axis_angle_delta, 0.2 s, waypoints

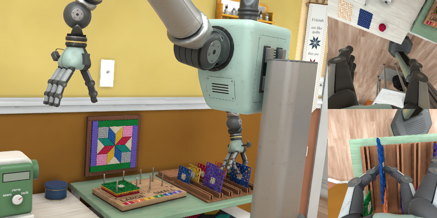R 296 -546 98, -32 12 -94, 28 96 3, 5, tips 0 -13 145, 23 102 129, 0 9 147, -23 102 130. L 341 443 484, 0 0 -100, 0 -100 0, 126, tips 0 76 145, 23 -74 147, 0 -74 147, -23 -74 147. Base. Camera -561 1167 635, 61 -78 -14, -77 -63 8

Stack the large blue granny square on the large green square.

right position: 0.0 0.0 0.4; gripper: 0.1; thumb: 0.0 1.1 -0.5; index: 0.0 -0.6 0.5; middle: 0.0 -1.8 -0.9; ring: 0.0 -0.4 0.3
left position: 0.0 0.0 0.0; rotation: -0.19 -0.98 -0.07 0.1
base: 0.0 0.0 0.0
